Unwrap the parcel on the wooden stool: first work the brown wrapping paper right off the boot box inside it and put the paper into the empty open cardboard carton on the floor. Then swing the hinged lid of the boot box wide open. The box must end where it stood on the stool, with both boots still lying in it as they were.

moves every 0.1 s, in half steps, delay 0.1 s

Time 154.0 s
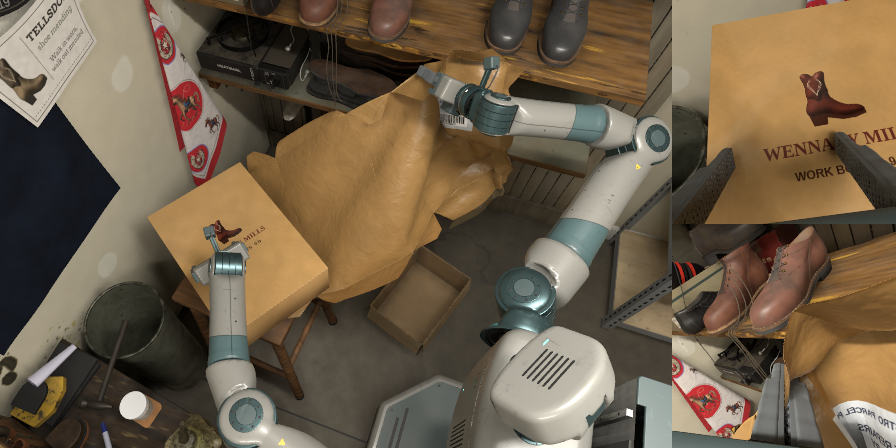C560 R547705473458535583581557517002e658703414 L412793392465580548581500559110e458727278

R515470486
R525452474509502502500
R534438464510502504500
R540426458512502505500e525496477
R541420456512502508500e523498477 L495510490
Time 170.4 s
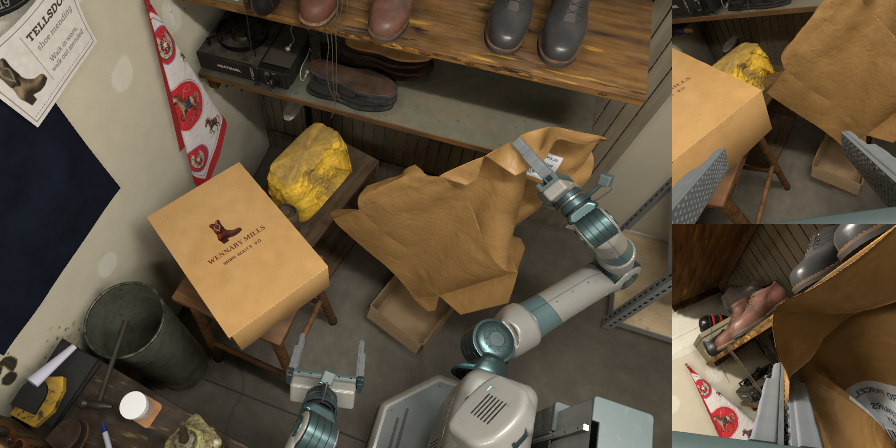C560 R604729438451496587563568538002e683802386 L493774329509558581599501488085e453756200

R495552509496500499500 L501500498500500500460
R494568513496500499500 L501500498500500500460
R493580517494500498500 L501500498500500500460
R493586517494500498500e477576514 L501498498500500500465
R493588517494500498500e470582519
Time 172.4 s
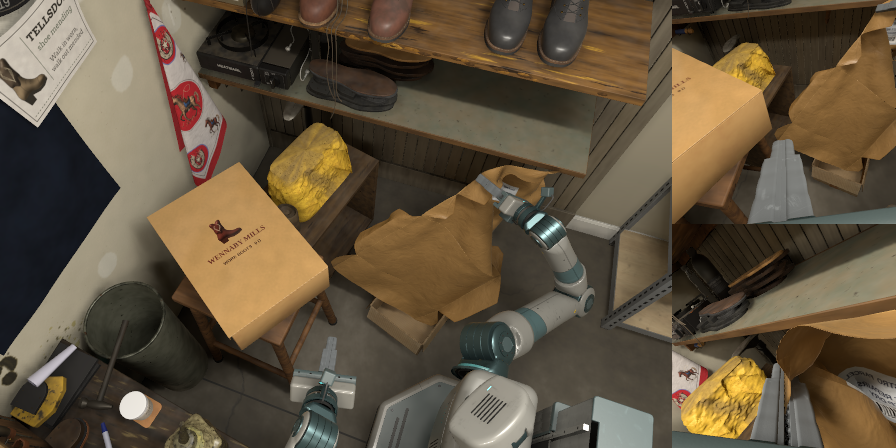C560 R601797458454533583574565515002e673846381 L493774329510558581599501488000e452756200

R508588534478502489500e503506487
R508590534480502490500e503508487
R508592534480502490500e502508489
R508592531482502490500e499510489
R508592531482502490500e498510490
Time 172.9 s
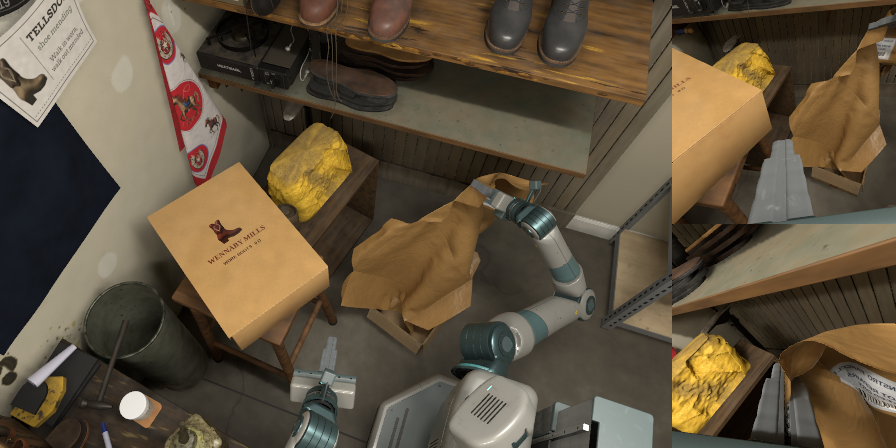C560 R602816465458548577579561504002e673848379 L493774329510558581599501488000e452756200

R508592531481502491500e498508493
R509592532481502491500e498506496
R509592532484502491500e498508496
R510590530485500492500e505498491
R510590530485500492500
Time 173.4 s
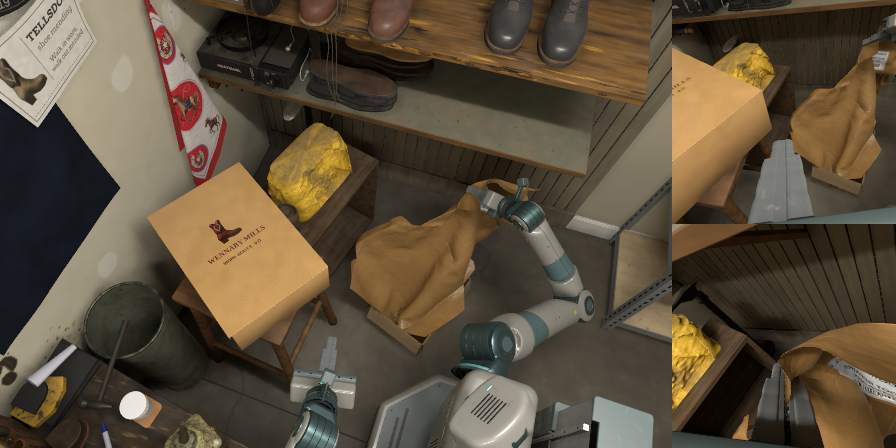C560 R603835472463560571583556496002e673850377 L493774329510558581599501488000e452756200

R512590532487500494500
R512590532487502494500e497506497
R510590530487502494500e493512502
R512584529488502495500e490512505
R510574525490502494500e492510506
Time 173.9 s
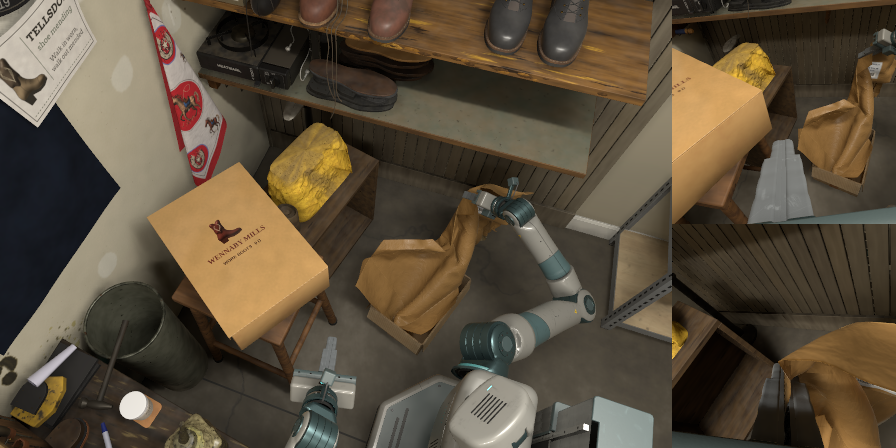C560 R605854479466568565585552491002e673850376 L493774329510558581599501488000e452756200

R508556518e492506506
R505538512494500498500e495504506
R503520508
R503508503
hold
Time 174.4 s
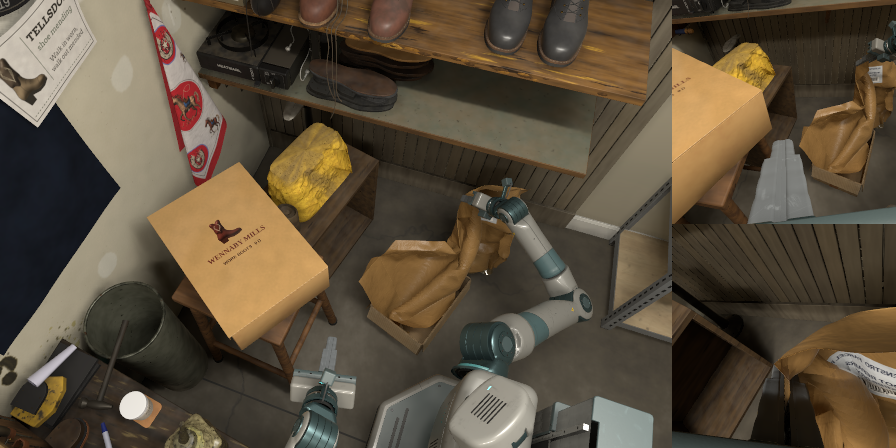C560 R607864483467572562586549488002e672851377 L493774329510558581599501488000e452756200

hold
hold
hold
R500498500
R499498502
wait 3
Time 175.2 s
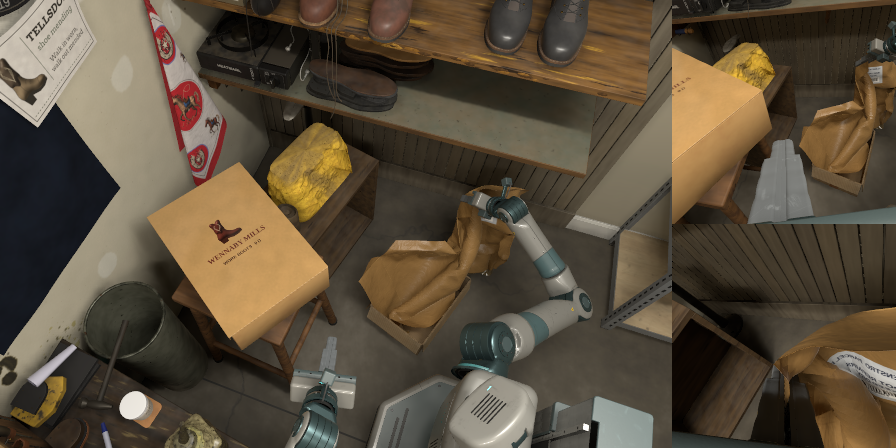C560 R607865483467572562586549488002e672851377 L493774329510558581599501488000e453756200

R497490495
R495480490
R489464482500496500500
R483448474500494500500e505482510
R477434466500492500500e505476515
R473424461500492500500e505472518
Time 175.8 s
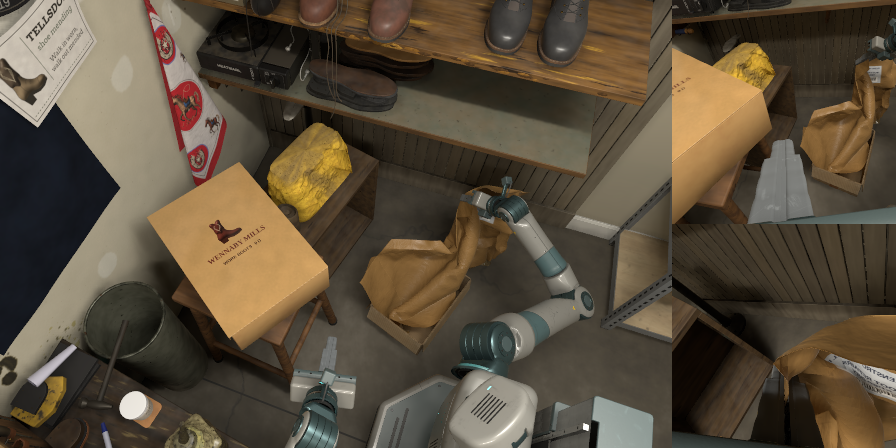C560 R605859480466572561587549490002e673848379 L493774329510558581599501488000e452756200

R472420456500490500500e507466522
R469418457500490500500e506466524
R466422457500488500500e503466527
R462426456500484500500e501466530
R452434452500480500500e498470530
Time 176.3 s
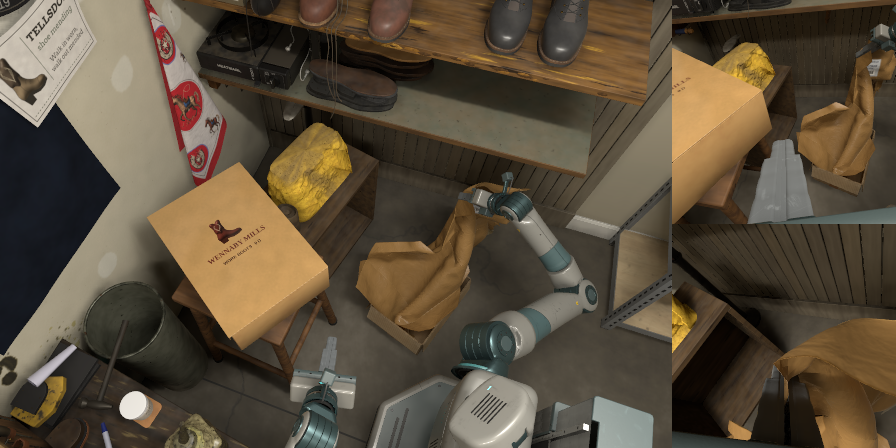C560 R598843472462572559587549496002e674842383 L493774329510558581599501488000e452756200

R444442451499476502500e494472532
R437448450499472502500e491474535
R436452452499470502500e488476535
R433454449500468500500e485476538
R434458448500468500500e483476538
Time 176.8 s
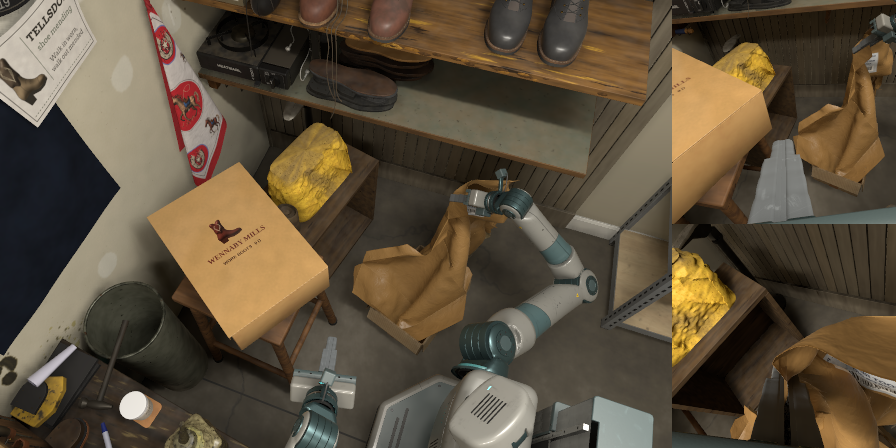C560 R586832462452572551586549512002e672836390 L493774329510558581599501488000e452756200

R434464448500468500500e484478536
R436474449500470500500e481484534
R436486446500468500500e483488528
R436498446499468502500e483496522
R438506446499468502500e483500520
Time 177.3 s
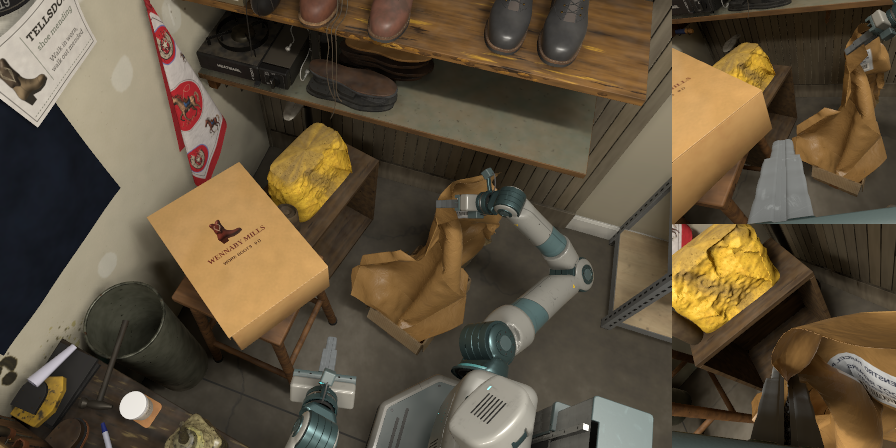C560 R571827451442572538581549532002e669833397 L493774329510558581599501488000e452756200

R438508446499468502500e483500520
R438510446500468500500e482500521
R438512446500468500500e480500523
R440514447500470500500
R444518448499472502500
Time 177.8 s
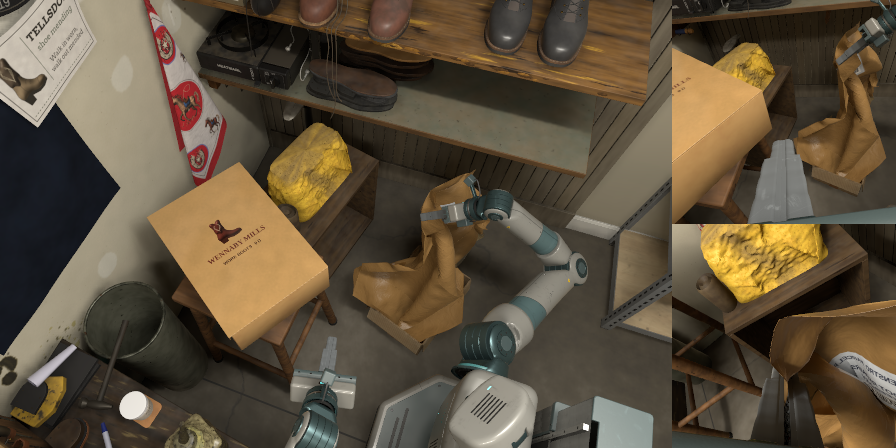C560 R560829441435572526573549548002e665833401 L493774329510558581599501488000e452756200

R452522452499474502500
R460528457499478502500
R468534461500480500500
R471538464500482500500e496514499
R475538468498484499500e494514500
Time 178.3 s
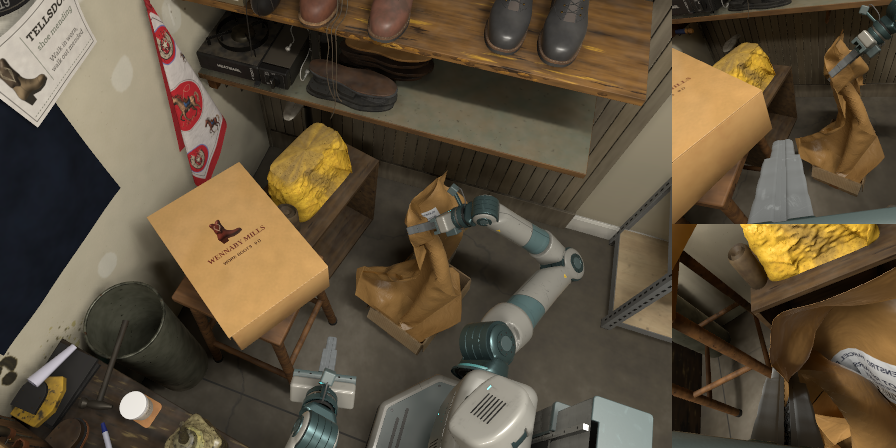C560 R550835432432572514564549560002e664834402 L493774329510558581599501488000e452756200

R478536473497486500500
R484526478499490502500
R489516485500492500500
R495508490500496500500
hold
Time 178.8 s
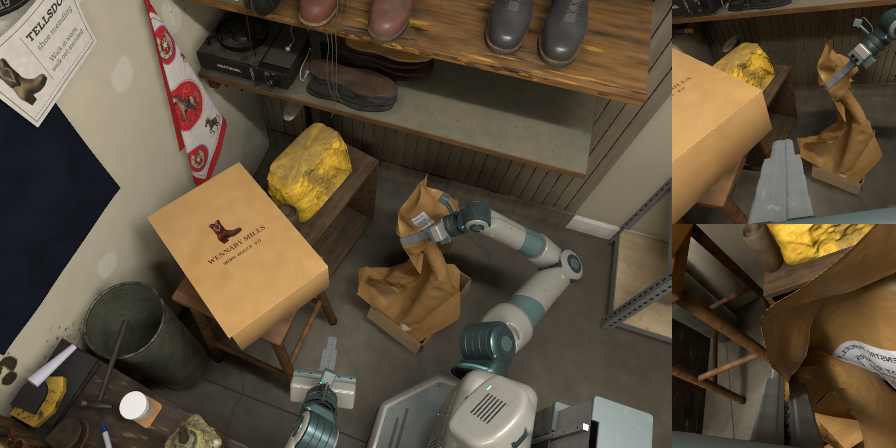C560 R547841428431572508558549565002e663835402 L493774329510558581599501488000e453756200

hold
hold
hold
hold
hold
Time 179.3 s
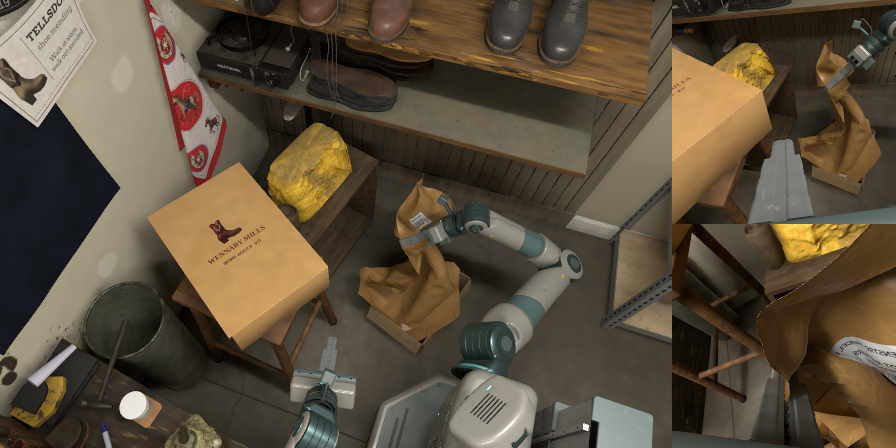C560 R546842427431572508558549565002e664835402 L493774329510558581599501488000e453756200

hold
R500506494500500497500
R499516489497500495500
R496534478495498488500
R494552468493496481500e490484520
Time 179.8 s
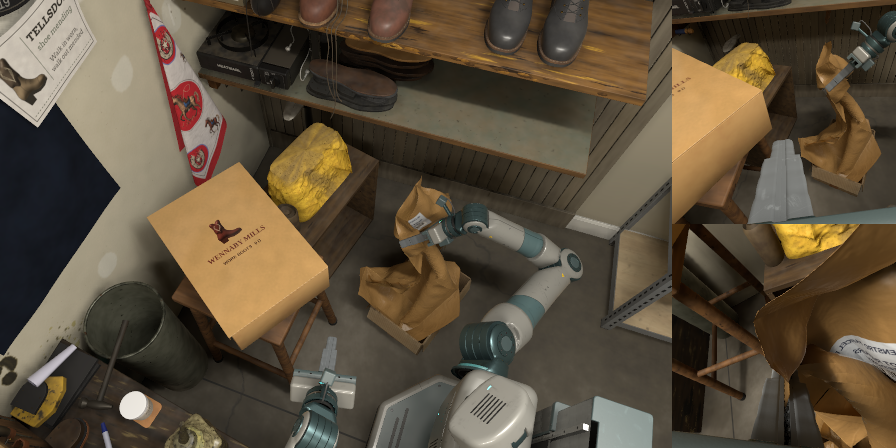C560 R546845425434575506560548564002e664834402 L493774329510558581599501488000e453756200

R493568457491496476500
R491580450490496472500
R492586448490496470500
R491586447488496468500e468460549
R494584447488496468500e459460552
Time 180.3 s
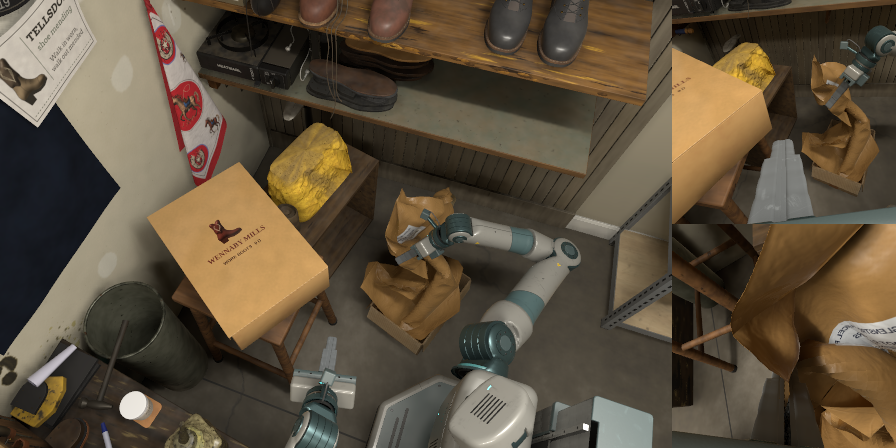C560 R544862416450587499567539563002e660828409 L493774329510558581599501488000e453755200

R494584449490496470500e453460554
R496586454488496471500e451460553
R499588459490496472500
R501590469490496475500e447442552
R504594477491496476500e443430553
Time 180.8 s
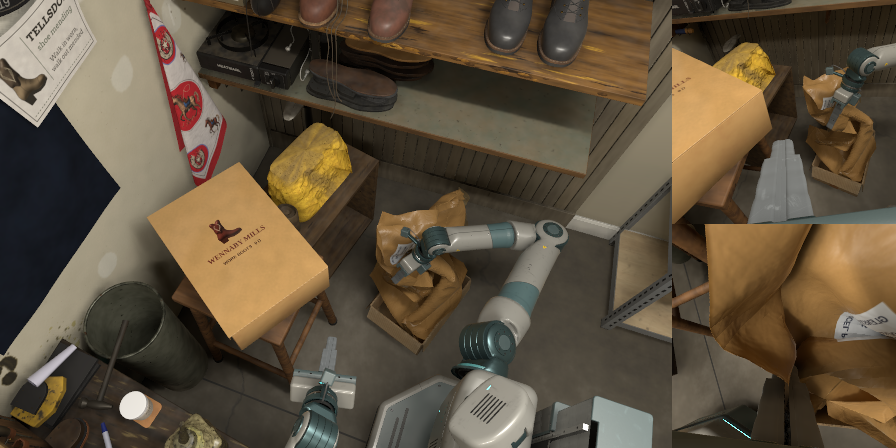C560 R543879408467594491572531562002e650819420 L493774329509558581599501488000e453755200

R507596483493496478500e437424554
R508596485492498479500e424430553
R508594485493498481500e414436552
R508594485493498481500e407454549
R508594488493498481500e404470546
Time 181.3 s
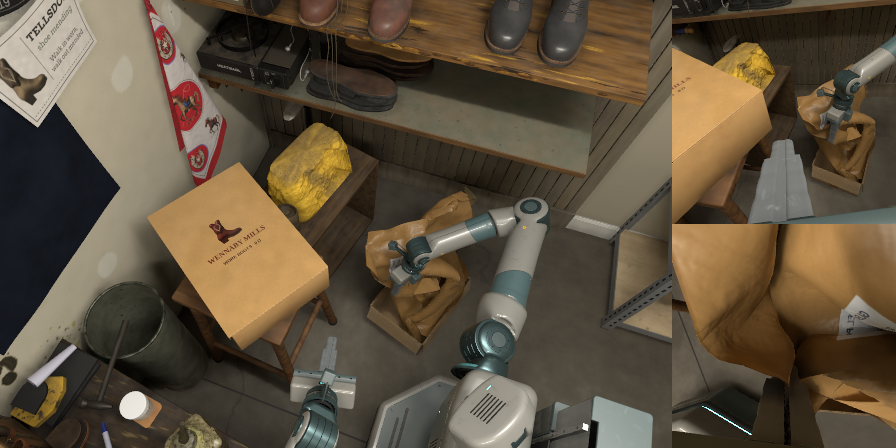C560 R544901405484598485575522563002e634805431 L493774329509558581599501488000e453755200

R509594489493498481500e403484537
R511590494496498483500e413498530
R515588498501498487500e425506522
R517584505504500493500e440512514
R519584509507500495500e450518509
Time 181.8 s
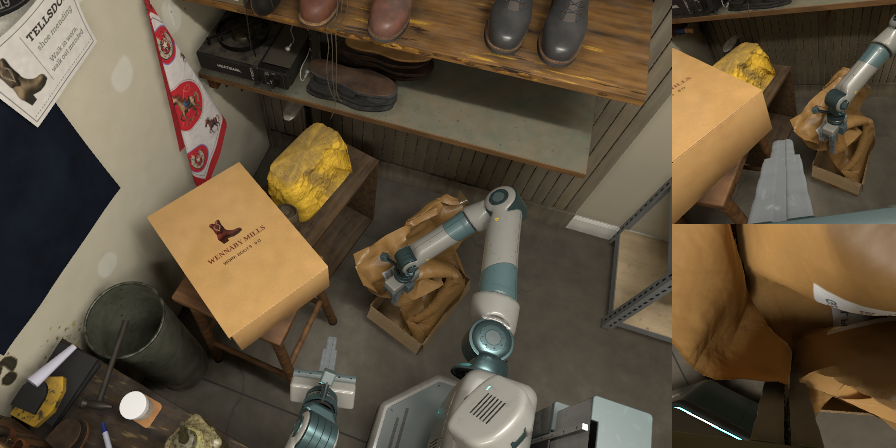C560 R547919404494598483576516563002e617804437 L493774329510558581599501488000e453756200

R521582513508500497500
R522582511508500497500
R522580511507500498500
R521578513507500498500
R522578511510500498500
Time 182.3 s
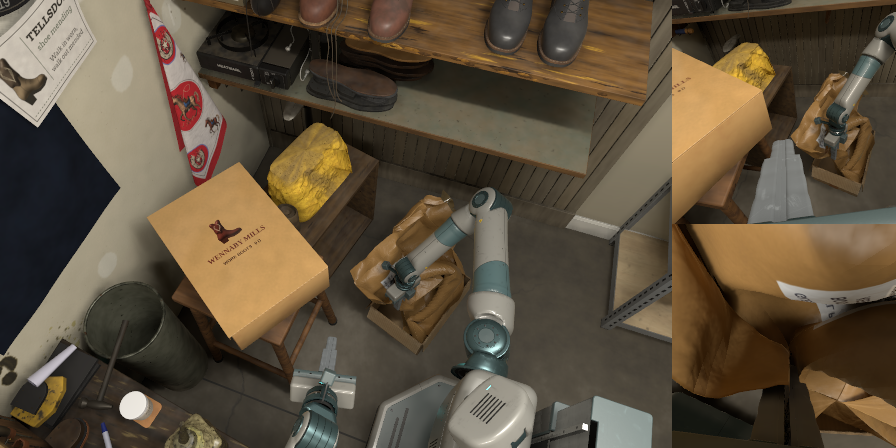C560 R551938407496599489576510564002e608809439 L493774329510558581599501488000e453755200

R522578511510502498500
R521578513510502498500
R519578514507502498500
R516574512507500498500e469544496
R515568510e477548493
